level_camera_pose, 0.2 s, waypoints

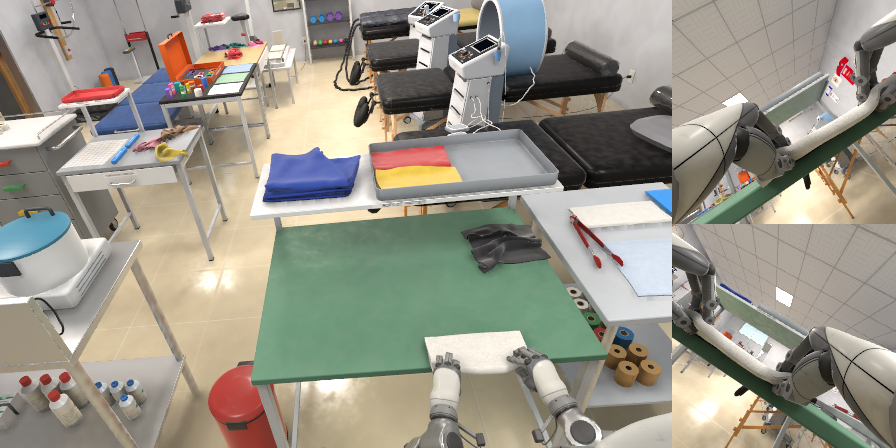R 380 1014 742, -23 51 83, -13 -86 50, 3, tips 17 39 135, 26 58 137, 6 59 137, -11 56 132. L 208 1012 739, 19 51 84, -11 86 -50, 2, tips 17 -41 134, 25 -58 137, 8 -60 137, -12 -53 131. Base. Camera 1028, -6 57 82, 99 10 0
R595753435477551583487414550003t500500500i500500500m500500500r500500500 L552753435519551584489586450002t500500500i500500500m500500500r500500500 B500500500

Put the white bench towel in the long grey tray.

R595752436477554581486416552000t505539481i493475488m499485493r500494497 L552752435519554582489584447000t504465482i495524489m498516492r500505497
